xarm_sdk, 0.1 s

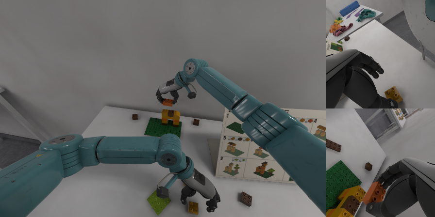R 646 -2 176, 23 -5 -97, 19 98 0, 41, tips 15 18 124, 21 75 125, 4 75 125. L 260 -100 71, -24 4 -97, 15 99 0, 62, tips 15 -8 124, 21 -85 126, 4 -85 126. Base. Head 2 42. Camera 151 3 573, 74 3 -67, 4 -100 0
right.set_servo_cartesian([646.1, -2.3, 176.4, -179.8, 13.8, 168.9])
right.set_gripper_position(366)
right.move_thumb(15.4, 18.4, 124.3)
right.move_index(21.4, 74.7, 125.2)
right.move_middle(4.2, 74.7, 125.3)
left.set_servo_cartesian([259.6, -100.3, 71.1, 179.8, -13.9, 171.3])
left.set_gripper_position(546)
left.move_thumb(15.0, -8.2, 124.4)
left.move_index(21.2, -84.8, 125.6)
left.move_middle(3.8, -84.9, 125.6)
base.move(0.0, 0.0, 0.0)
head.move(2.0, 41.9)

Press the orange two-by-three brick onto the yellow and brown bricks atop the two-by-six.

right.set_servo_cartesian([648.5, 4.6, 152.0, -179.8, 13.8, 171.0])
right.set_gripper_position(238)
right.move_thumb(18.1, 51.4, 114.2)
right.move_index(20.5, 53.8, 120.1)
right.move_middle(4.6, 60.3, 121.2)
left.set_servo_cartesian([259.6, -100.4, 71.1, 179.8, -13.9, 171.3])
left.set_gripper_position(550)
left.move_thumb(15.1, -8.1, 124.3)
left.move_index(21.1, -85.0, 125.6)
left.move_middle(3.8, -84.5, 125.6)
head.move(2.1, 41.9)
